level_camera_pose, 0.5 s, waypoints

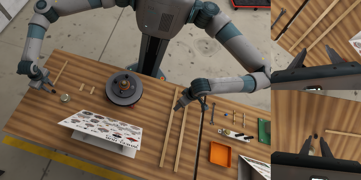R -509 977 417, 0 100 0, 29 0 96, 34. L 327 865 281, 0 100 0, -80 0 -60, 80. Base. Camera 1044, 6 92 39, 100 -6 0
R373744354500600500529500596034 L582716320500600500420500440080 B500500500

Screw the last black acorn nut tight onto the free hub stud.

R373754354500600500532500595034
